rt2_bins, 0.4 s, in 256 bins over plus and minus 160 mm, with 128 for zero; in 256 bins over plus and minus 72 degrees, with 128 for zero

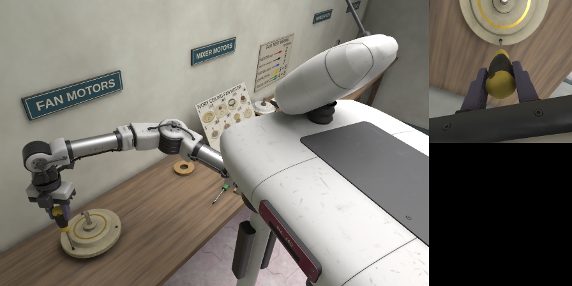R 516 573 224, 1 1 -100, -47 -88 -1, 33. Base. Camera -200 433 919, 73 -38 -57, -43 -90 5

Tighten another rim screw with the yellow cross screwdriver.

0 128 128 135 128 128 153 200 128 128 128
